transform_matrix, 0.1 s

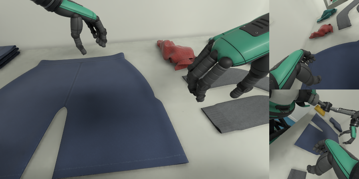R 440 -129 901, 0 0 -100, -12 99 0, 55, tips 15 12 125, 21 81 125, 4 81 125, -12 83 122, -28 84 110. L 629 186 905, 0 1 -100, -78 63 0, 55, tips 15 -12 124, 21 -82 125, 4 -82 125, -12 -82 122, -27 -85 110. Base. Head 6 22. Camera 265 9 1078, 70 9 -70, 9 -99 -4
right matrix: -0.993 -0.117 -0.003 0.440 -0.117 0.993 0.002 -0.129 0.003 0.002 -1.000 0.901; gripper: 0.055; thumb: 0.015 0.012 0.125; index: 0.021 0.081 0.125; middle: 0.004 0.081 0.125; ring: -0.012 0.083 0.122; little: -0.028 0.084 0.110
left matrix: -0.626 -0.780 0.002 0.629 -0.780 0.626 0.008 0.186 -0.007 0.004 -1.000 0.905; gripper: 0.055; thumb: 0.015 -0.012 0.124; index: 0.021 -0.082 0.125; middle: 0.004 -0.082 0.125; ring: -0.012 -0.082 0.122; little: -0.027 -0.085 0.110
base: 0.000 0.000 0.000
head: 0.102 0.381

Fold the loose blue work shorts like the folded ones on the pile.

right matrix: -0.993 -0.115 -0.002 0.439 -0.115 0.993 0.004 -0.128 0.002 0.004 -1.000 0.901; gripper: 0.054; index: 0.021 0.082 0.125; middle: 0.004 0.082 0.125; ring: -0.012 0.082 0.122; little: -0.027 0.085 0.109
left matrix: -0.626 -0.780 0.002 0.630 -0.780 0.626 0.008 0.185 -0.007 0.004 -1.000 0.904; thumb: 0.015 -0.012 0.125
head: 0.101 0.380
